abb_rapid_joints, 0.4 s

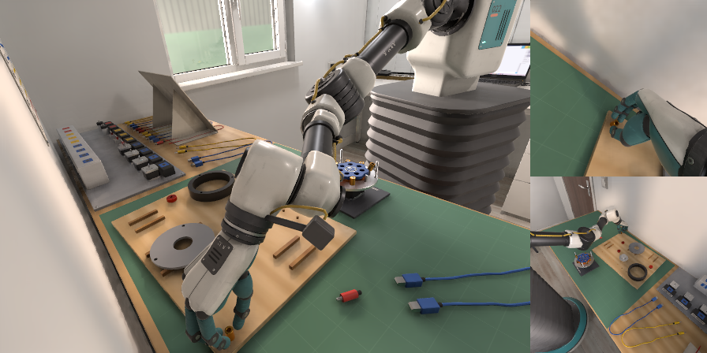R joints 19 60 51 31 -57 45, 354 -800 30, 0 0 -100, 34 -94 0, 13, tips 15 33 124, 24 60 126, 7 61 125, -10 40 66, -21 39 60. Torso joints 353. Base. Camera 594 -801 387, -84 26 -48, 35 93 -9
MoveAbsJ [18.5,60.0,50.9,30.6,-57.0,45.3], vmax, fine, tool0;
g_MoveTo 12.8;
Set_thumb [15.1,32.8,124.2];
Set_index [23.9,60.3,125.6];
Set_middle [6.6,61.1,124.9];
Set_ring [-9.6,40.2,65.9];
Set_little [-21.3,39.0,59.6];
Set_torso [352.7];
Set_base [0.0,0.0,0.0];

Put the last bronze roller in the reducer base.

g_MoveTo 0.0;
Set_thumb [15.1,39.2,124.3];
Set_index [24.0,50.8,125.7];
Set_middle [6.6,54.4,124.9];
Set_ring [-9.6,40.4,65.4];
Set_little [-21.1,39.1,59.7];
Set_base [0.2,0.0,0.0];
